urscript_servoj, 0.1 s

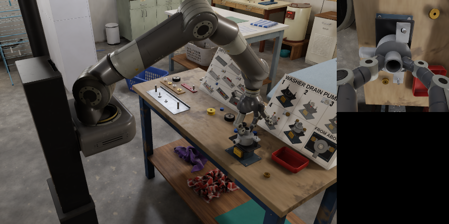R joints 32 52 29 89 -47 55 -6, 656 -125 145, 0 0 -100, 100 2 0, 23, tips 0 -24 175, 30 117 163, 0 23 177, -30 117 164. Torso joints 923. Base. Camera -154 -856 866, 43 74 -51, 86 -51 -2
servoj([0.5615, 0.9158, 0.5110, 1.5599, -0.8144, 0.9522, -0.0985])
rq_move(216)
set_thumb([0.000, -0.024, 0.175])
set_index([0.030, 0.117, 0.163])
set_middle([0.000, 0.023, 0.177])
set_ring([-0.030, 0.117, 0.164])
set_torso([0.923])
set_base([0.000, 0.000, 0.0000])

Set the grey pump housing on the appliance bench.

servoj([0.5683, 0.8822, 0.5210, 1.5637, -0.8032, 0.9839, -0.1213])
rq_move(240)
set_thumb([0.000, -0.002, 0.166])
set_index([0.030, 0.109, 0.169])
set_middle([0.000, -0.010, 0.162])
set_ring([-0.030, 0.110, 0.169])
set_base([0.000, 0.000, -0.0002])
